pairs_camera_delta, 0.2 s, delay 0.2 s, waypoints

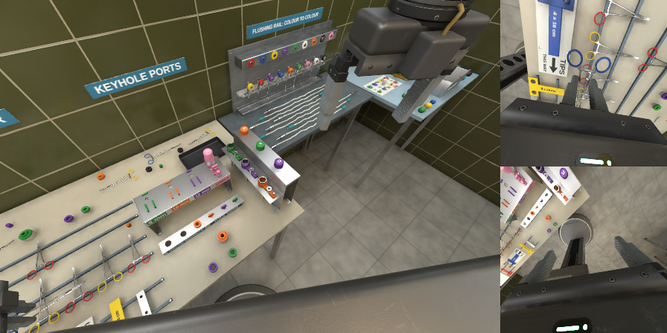R 163 -73 280, 0 61 79, 99 -11 9, 110. L -516 343 452, 0 61 79, -59 -64 50, 21. Base. Camera 699, 0 -61 -79

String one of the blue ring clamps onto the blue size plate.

R: position x=+0 y=+0 z=+0 rotation rx=+0.1 ry=+0.0 rz=+0.0 | L: position x=-13 y=+58 z=-31 rotation rx=-0.7 ry=+0.2 rz=-0.3 grip=-3 | base forward=+0 left=+0 turn_left=+0.0
